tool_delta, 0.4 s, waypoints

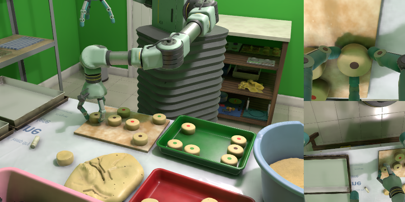R -250 315 1411, 0 100 0, 51 0 -86, 142, tips 0 -82 147, 71 41 147, -71 41 147. L -209 615 1086, 0 100 0, -99 0 -15, 48, tips 0 32 147, 28 -16 147, -28 -16 147. Base. Camera 649, 1 45 89, 100 -2 0

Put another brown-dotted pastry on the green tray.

R499500500500500500500 L502498480500499499483t500494498i492504497m507505497 B500500500
